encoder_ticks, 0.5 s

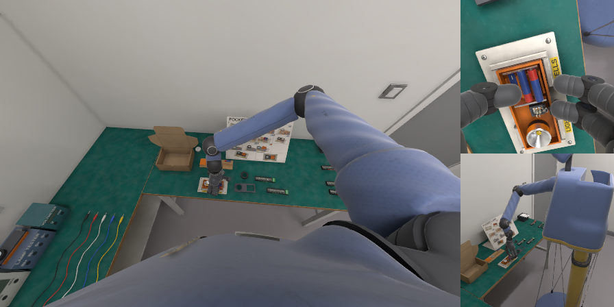R joints 74 15 -116 108 -66 -23 29, 510 36 40, -2 1 -100, -89 46 2, 32, tips 0 -28 160, 15 26 160, -15 26 160. Torso joints 890. Base. Head -5 55. Camera 129 -10 935, 57 -5 -82, -9 -100 0
2887,2222,733,3279,1301,1783,2374,32,0,-28,160,15,26,160,-15,26,160,890,0,0,2048,1992,2674

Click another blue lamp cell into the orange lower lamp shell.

2840,2246,789,3289,1254,1740,2894,39,0,-32,159,15,30,160,-15,30,161,890,0,0,2048,1991,2674
